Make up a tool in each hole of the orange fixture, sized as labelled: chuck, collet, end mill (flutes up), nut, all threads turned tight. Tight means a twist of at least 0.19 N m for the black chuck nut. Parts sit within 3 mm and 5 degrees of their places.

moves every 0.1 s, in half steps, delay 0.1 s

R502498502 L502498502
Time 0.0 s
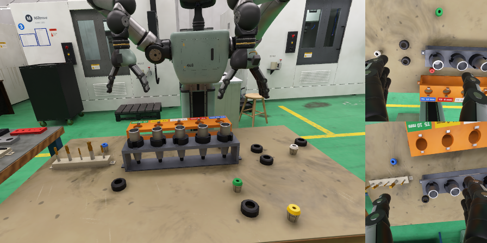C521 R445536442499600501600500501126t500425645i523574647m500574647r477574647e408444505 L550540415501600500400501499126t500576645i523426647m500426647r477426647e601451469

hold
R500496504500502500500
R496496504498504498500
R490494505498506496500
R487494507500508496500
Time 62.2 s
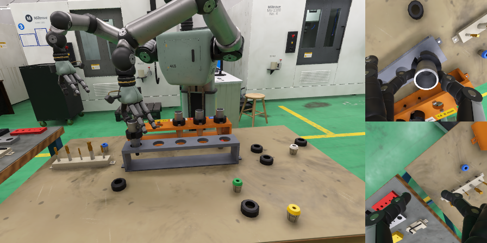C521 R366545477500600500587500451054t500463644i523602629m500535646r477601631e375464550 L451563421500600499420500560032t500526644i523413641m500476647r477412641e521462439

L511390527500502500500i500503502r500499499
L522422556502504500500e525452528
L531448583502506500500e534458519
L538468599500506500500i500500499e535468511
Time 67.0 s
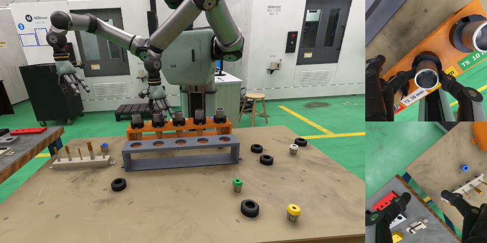C521 R366545478500600500587500451054t500463644i523602629m500535646r477601631e375464550 L468575469500600500425500566032t500527644i523422645m500477646r477416643e523459440

Lt500501500m500500501r500499500
Lm500499500
hold
Lt500500499m500499500r500501500
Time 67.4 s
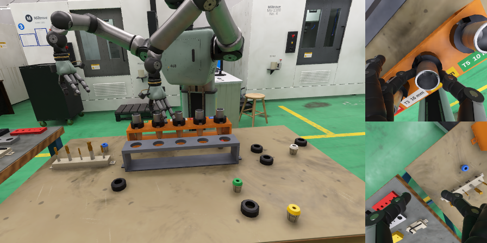C521 R366545478500600500587500451054t500463644i523602629m500535646r477601631e375464550 L468576469500600500425500566036t500529645i523422645m500475647r477416643e523460439

Lt500502500i500495498m500496500r500497498
L504494502t500506500i500490495m500492500r500492495
L502472502t500509500i500484491m500491500r500487491
L506450497500498500500i500485491
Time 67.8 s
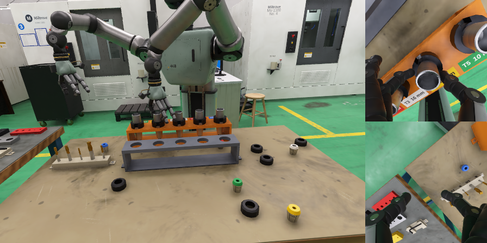C521 R366545478500600500587500451054t500463644i523602629m500535646r477601631e375464550 L468575469500600500425500566045t500533645i523416642m500470647r477411640e523460439

L529452471500490500500t500503500i500487491r500492493
L553466444500482500500i500491493m500498500r500493494
L569484425500478500500t500499500r500494495
L574498420500478500500i500497497e586500473
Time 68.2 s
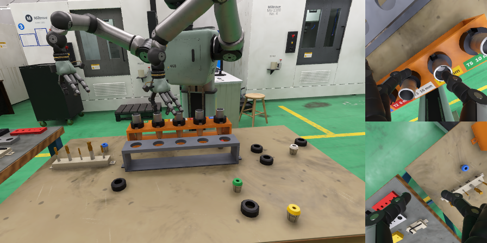C521 R366545478500600500587500451054t500463644i523602629m500535646r477601631e375464550 L475566460500600500419500559054t500538645i523400632m500466647r477401632e534455437

L574504420500478500500e582504478
L572506420500476500500i500498498r500499499e581508482
L574508420500476500500i500496497
L574510420500476498500
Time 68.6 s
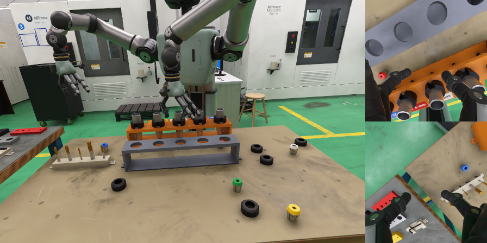C521 R366545478500600500587500451054t500463644i523602629m500535646r477601631e375464550 L491567442499600500410499544054t500537645i523400632m500465647r477398629e554456432

L574510418500476498500i500498498
L574510418500476500500e577536486
L574510420498476500500e579552484
L576512418498476498500e573552487
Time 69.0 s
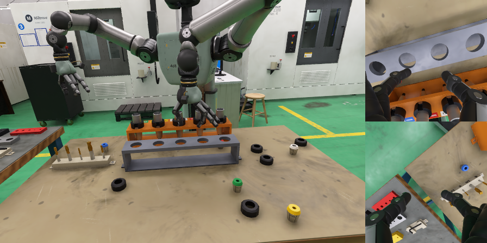C521 R366545478500600500587500451054t500463644i523602629m500535646r477601631e375464550 L506570424499600501404499527054t500537645i523397629m500465647r477398629e571461429

L574512420500478498500
L574512420500476500500e552536499
L572510420498476500500e548540499
L574510420498476498500
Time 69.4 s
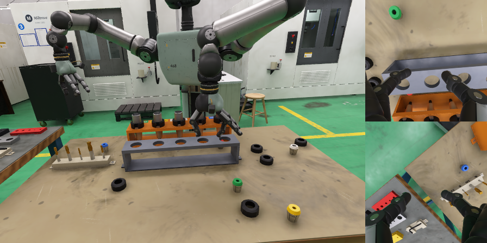C521 R366545478500600500587500451054t500463644i523602629m500535646r477601631e375464550 L522572405499600501400499509054t500537645i523397629m500465647r477398629e586471428

L574510420500476498500
L574512420500476500500
L572512420498478500500
L570512421498478498500
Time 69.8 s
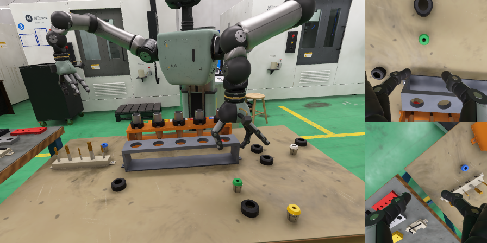C521 R366545478500600500587500451054t500463644i523602629m500535646r477601631e375464550 L536575389500600501400500493054t500537645i523397629m500465647r477398629e594477429

L572512418498476498500
L572514420498476500500e493528489
L572516420498476500500e484530485
L571520425500476500500
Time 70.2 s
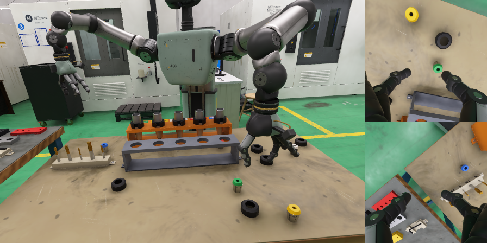C521 R366545478500600500587500451054t500463644i523602629m500535646r477601631e375464550 L553578369499600500404500473054t500537645i523397629m500465647r477398629e595481428

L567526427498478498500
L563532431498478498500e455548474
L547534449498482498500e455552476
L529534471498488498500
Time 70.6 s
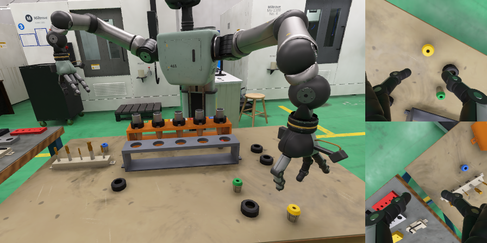C521 R366545477500600500587500451054t500463644i523602629m500535646r477601631e375464550 L567585353500600501410500457054t500537645i523397629m500465647r477398629e587489423

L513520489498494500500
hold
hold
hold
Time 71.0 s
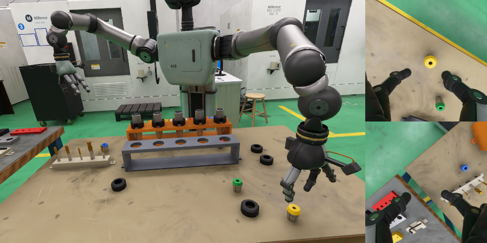C521 R366545478500600500587500451054t500463644i523602629m500535646r477601631e375464550 L569589350500600500411500454054t500537645i523397629m500465647r477398629e584495421

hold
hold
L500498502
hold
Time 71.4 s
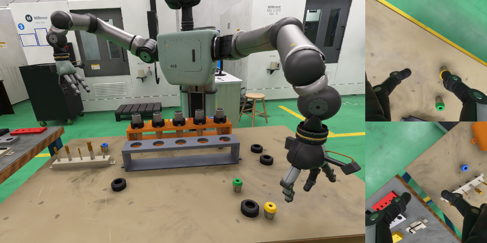C521 R366545477500600500587500451054t500463644i523602629m500535646r477601631e375464550 L569589350500600500411500454054t500537645i523397629m500465647r477398629e584495421

hold
L482492506500488500500t500499500m500502500
L465486510500476500500t500495500m500505500
L453488511500472498500
L447496513500470498500t500499500m500501500
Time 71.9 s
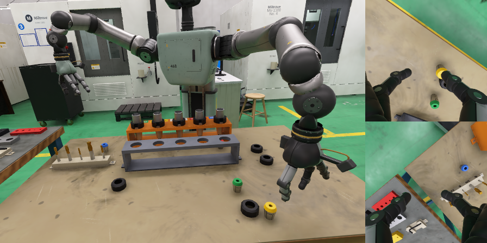C521 R366545477500600500587500451054t500463644i523602629m500535646r477601631e375464550 L566587350500600500416500446051t500536645i523397629m500467647r477398629e583494421

L453506513500472500500t500495500i500502501m500508499r500501501
L465512510500478500500t500499500i500501500m500501500r500499500
L482508506500488500500t500497500m500504499r500500501
L496502502500496500500t500499500i500498499m500498500r500501500
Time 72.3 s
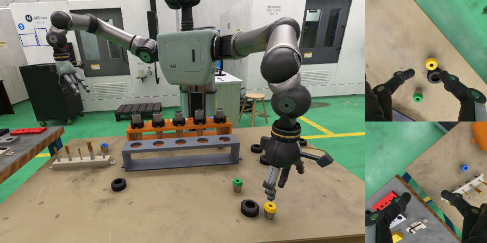C521 R366545478500600500587500451054t500463644i523602629m500535646r477601631e375464550 L555588353501600500428500430042t500532645i523399630m500473646r477397629e580495420

Lr500501500
Lr500499499
L500500502
L496514498
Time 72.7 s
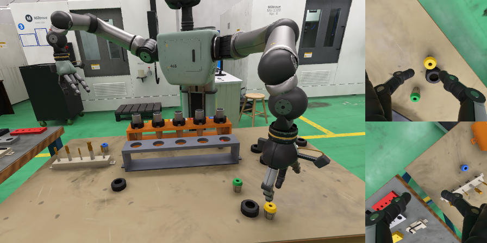C521 R366545478500600500587500451054t500463644i523602629m500535646r477601631e375464550 L555589353501600500430500429043t500531645i523397629m500471646r477398629e580495420

L492530497
L492542497
L496546496498500502500
L498538500
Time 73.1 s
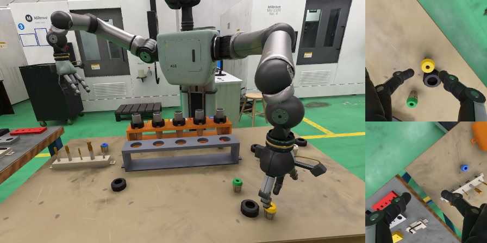C521 R366545478500600500587500451054t500463644i523602629m500535646r477601631e375464550 L553595352501600500430501429043t500531645i523397629m500471646r477397629e577499419

L500528502
L500522502500500500500
L500516502
L502508504
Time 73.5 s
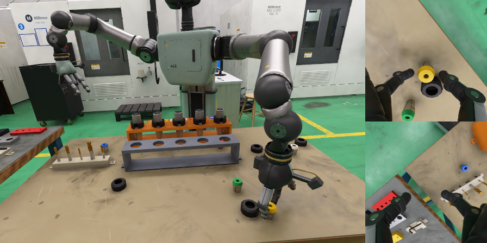C521 R366545478500600500587500451054t500463644i523602629m500535646r477601631e375464550 L553602351500600500430500429043t500531645i523397629m500471646r477397629e575504419

hold
hold
hold
L500498502
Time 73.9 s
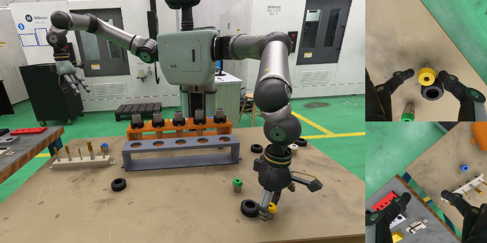C521 R366545478500600500587500451054t500463644i523602629m500535646r477601631e375464550 L553604351500600500430500429043t500531645i523397629m500471646r477397629e575504419

hold
Lt500497500m500503500
Lt500495500m500504500
Lm500504500
Lt500495500m500504500
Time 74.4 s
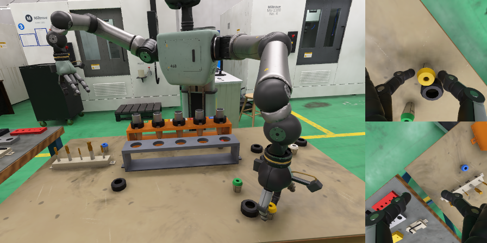C521 R366545477500600500587500451054t500463644i523602629m500535646r477601631e375464550 L553604351500600500430500429039t500529645i523397629m500473646r477397629e575504419

Lt500496500m500504500
Lt500496500m500504500
Lt500496500m500504500
Lt500496500m500504500
Lt500499500m500501500
Lt500496499i500501501m500507498r500502502
Lt500491497i500505504m500514495r500506505
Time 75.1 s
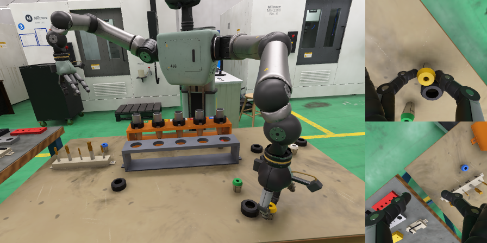C521 R366545478500600500587500451054t500463644i523602629m500535646r477601631e375464550 L553604351500600500430500429027t500523645i523397629m500479647r477397629e575504419

Lt500488496i500508506m500519493r500506505
L500486504t500488496i500506505r500506505
L498462504t500487496i500506505r500506505
L488442519i500507505r500507505
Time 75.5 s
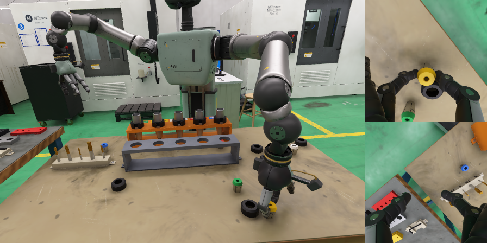C521 R366545477500600500587500451054t500463644i523602629m500535646r477601631e375464550 L553602351500600500430500429024t500522645i523404635m500481646r477404635e575504419

L470436543r500507505
L456442565i500505503r500507504
L447458576i500506503m500518493r500507504
L442470582i500506504r500506503
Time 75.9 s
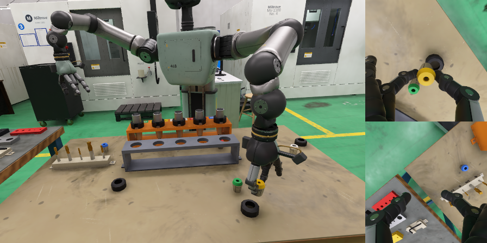C521 R366545478500600500587500451054t500463644i523602629m500535646r477601631e375464550 L546590361500600499430499429024t500522645i523412640m500480646r477413641e584495421

L440472582i500506503r500506503e511474507
L438470583e501464506
L440472582r500505502e494474503
L440472582i500503501e490476501
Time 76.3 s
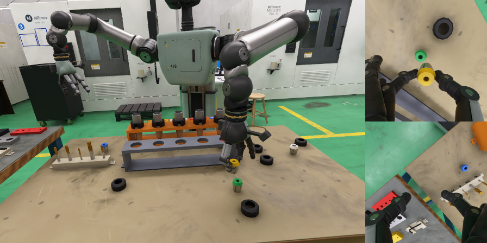C521 R366545477500600500587500451054t500463644i523602629m500535646r477601631e375464550 L532584379500600499430499429024t500522645i523419644m500480646r477419644e589489423

L440472584i500504502e480468500
L440472584e474470499
L440472582e470476497
L440470580502502502500e464466500
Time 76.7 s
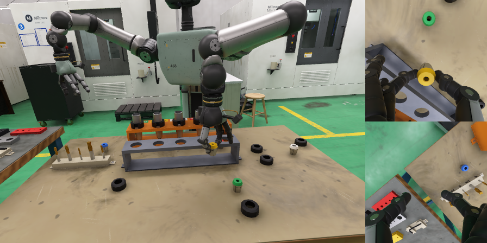C521 R366545478500600500587500451054t500463644i523602629m500535646r477601631e375464550 L521579395500600499430499429024t500522645i523422645m500480646r477422645e586483424

L440470582e458464500
L442472584e456474498
L442472582
L442470580e442470502
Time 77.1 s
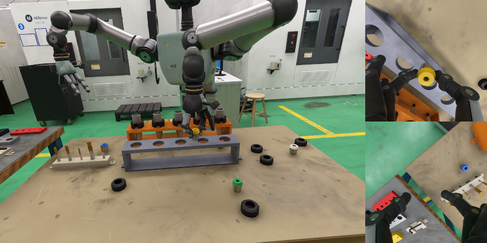C521 R366545478500600500587500451054t500463644i523602629m500535646r477601631e375464550 L506573416500600500429500429024t500522645i523423646m500480646r477422645e578476424

L440470582e436460506
L440472584e433464509
L442472584
L442472582
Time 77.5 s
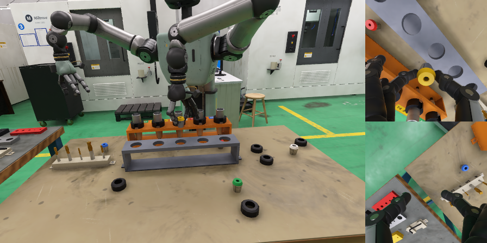C521 R366545478500600500587500451054t500463644i523602629m500535646r477601631e375464550 L493567434500600500429500429024t500522645i523423646m500480646r477422645e565469425

L442472580
L442470582
L444470582
L444472582e424480528
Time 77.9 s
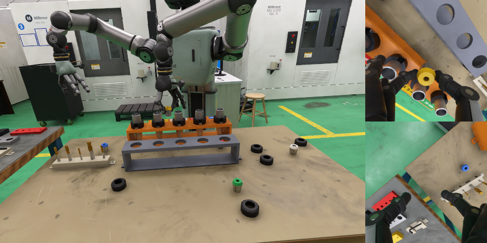C521 R366545478500600500587500451054t500463644i523602629m500535646r477601631e375464550 L480561452500600500429500429024t500522645i523423646m500480646r477422645e549465428

L444476580e423480532
L454490565
L470512543
L486520523
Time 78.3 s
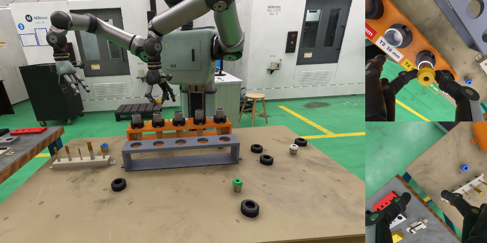C521 R366545478500600500587500451054t500463644i523602629m500535646r477601631e375464550 L469558467500600500429500429024t500522645i523423646m500480646r477422645e533461434

hold
hold
hold
hold
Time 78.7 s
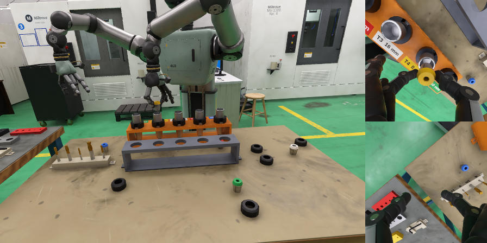C521 R366545477500600500587500451054t500463644i523602629m500535646r477601631e375464550 L468561469500600500429500429024t500522645i523423646m500480646r477422645e530463434

L502498502
hold
L504498500
hold
hold
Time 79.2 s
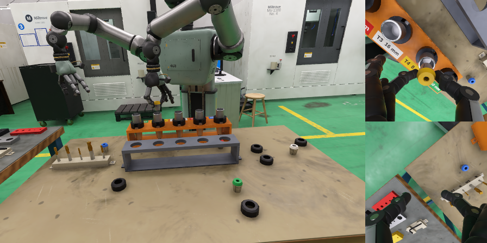C521 R366545478500600500587500451054t500463644i523602629m500535646r477601631e375464550 L468561469500600500429500429024t500522645i523423646m500480646r477422645e530463434

hold
L500514502
L498530502498500500500
L498530502
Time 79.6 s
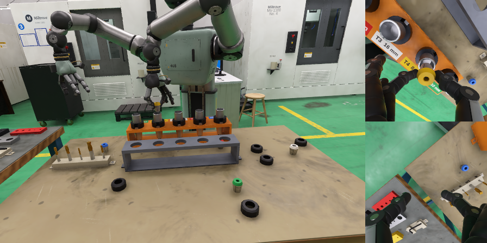C521 R366545478500600500587500451054t500463644i523602629m500535646r477601631e375464550 L468563469500600500429500429024t500522645i523423646m500480646r477422645e529464434

L500522502
L502516502
L504514502
L504508502
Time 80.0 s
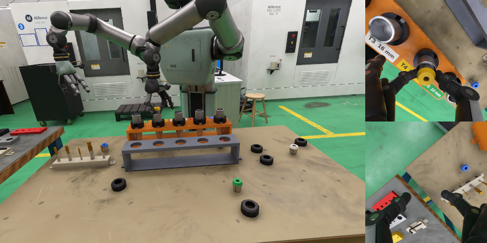C521 R366545478500600500587500451054t500463644i523602629m500535646r477601631e375464550 L467568469500600500429500429024t500522645i523423646m500480646r477422645e526467433

hold
hold
L502498500
hold
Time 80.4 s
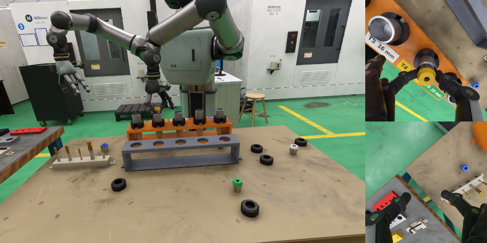C521 R366545478500600500587500451054t500463644i523602629m500535646r477601631e375464550 L467568469500600500429500429024t500522645i523423646m500481645r477422645e526468433

hold
hold
L502498502
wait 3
Lm500516495
L504502500t500494498m500508498
L504506500500502500500t500501500m500501500
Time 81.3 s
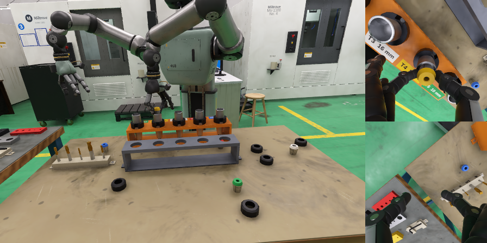C521 R366545478500600500587500451054t500463644i523602629m500535646r477601631e375464550 L467568469500600499429499429024t500522645i523423646m500480646r477422645e526468433

Lm500499500
L504502500500500500500
L508484495t500500499m500498501
L517466486m500497501
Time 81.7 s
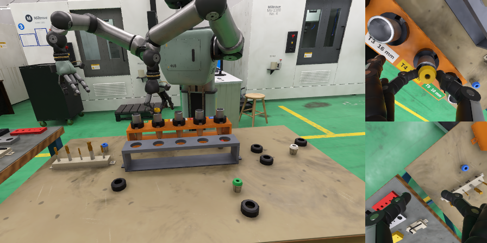C521 R366545478500600500587500451054t500463644i523602629m500535646r477601631e375464550 L467568469500600500429500430028t500525645i523423646m500479645r477422645e526468433

L536470462t500505500i500497499m500495500r500497499
L558488436t500507500i500486492m500493500r500488494
L569502423i500483490r500486492
L568508421i500484489m500496501r500487492
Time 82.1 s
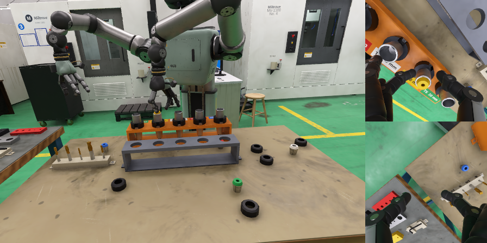C521 R366545478500600500587500451054t500463644i523602629m500535646r477601631e375464550 L476564459500600500429500430038t500529645i523415642m500473646r477415642e538465430

L568512421i500488491r500487491e581506484
L569514423i500492493r500490493
L569514425i500495496r500493494
L569516423i500497498
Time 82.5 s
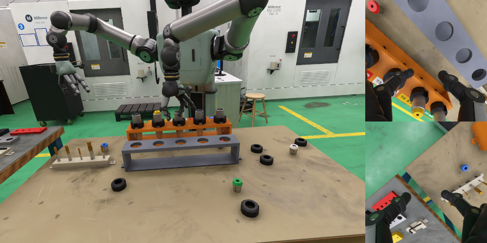C521 R366545478500600500587500451054t500463644i523602629m500535646r477601631e375464550 L490566441500600500429500430043t500531645i523400631m500470647r477399631e557467425

L567516423i500498499r500498498
L567516423r500496497e562514502
L569518423e559512504
L568518421498502500500r500498498
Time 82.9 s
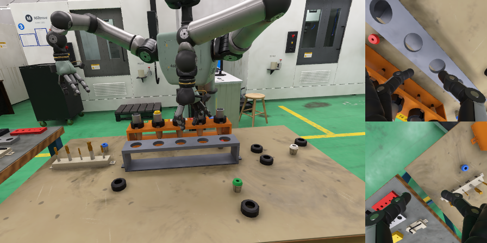C521 R366545478500600500587500451054t500463644i523602629m500535646r477601631e375464550 L503570426500600500429500430043t500531645i523397629m500470647r477399631e573471425

L567516423
L567518425
L567520423
L567522423
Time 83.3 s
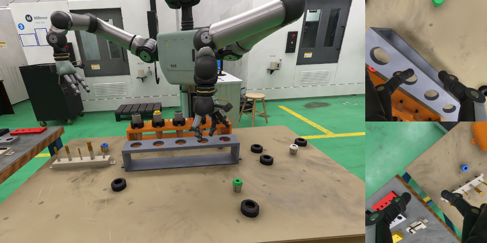C521 R366545478500600500587500451054t500463644i523602629m500535646r477601631e375464550 L519574406500600500428500431043t500531645i523397629m500470647r477397629e585475426

L567524425e518514502
L567528425
L561532430e510530495
L556538438e507540491
